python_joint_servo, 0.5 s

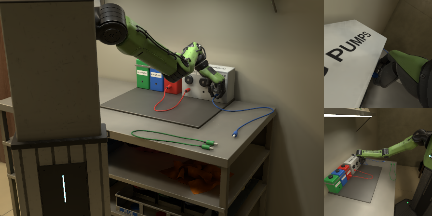R joints 31 45 55 -98 105, 437 -644 57, 10 -8 -99, -65 -76 -1, 14, tips 15 30 124, 24 61 125, 6 58 125, -10 40 66. Torso joints 700. Base. Camera -1263 -92 654, 92 -17 -35, -18 -98 0
arm.servo_j([0.540, 0.780, 0.965, -1.702, 1.837])
arm.gripper.move(0.014)
arm.move_thumb(0.015, 0.030, 0.124)
arm.move_index(0.024, 0.061, 0.125)
arm.move_middle(0.006, 0.058, 0.125)
arm.move_ring(-0.010, 0.040, 0.066)
torso.move(0.700)
base.move(0.000, 0.000, 0.000)

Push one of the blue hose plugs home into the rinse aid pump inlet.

arm.servo_j([0.541, 0.779, 0.964, -1.702, 1.837])
arm.gripper.move(0.000)
arm.move_thumb(0.018, 0.055, 0.115)
arm.move_index(0.022, 0.050, 0.121)
arm.move_middle(0.005, 0.045, 0.120)
arm.move_ring(-0.010, 0.040, 0.063)
